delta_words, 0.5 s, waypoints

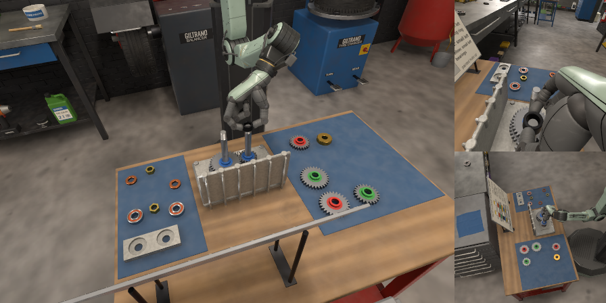R 32 482 571, 7 88 -47, -99 2 -12, 13, tips 23 33 128, 23 78 131, 8 54 76, -13 51 68. Base. Camera 666, -4 70 71, 100 6 0

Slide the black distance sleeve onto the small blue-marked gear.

R down 50 cw 10 close 13t500505498i502491496m500500500r500500500 B500500500
